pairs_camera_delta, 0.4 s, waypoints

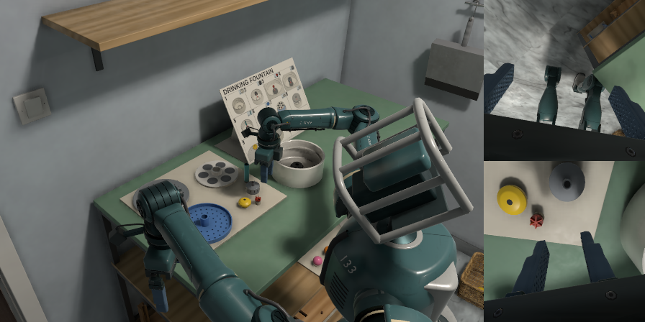R 82 46 1414, 0 81 58, 40 -53 75, 38. L -141 239 862, 0 81 58, 15 -58 80, 110. Base. Camera 964, 0 -81 -58

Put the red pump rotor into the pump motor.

R: position x=-26 y=+54 z=-1 rotation rx=-0.5 ry=-7.1 rz=-5.1 | L: position x=+0 y=+0 z=+0 | base forward=+0 left=+0 turn_left=+0.0
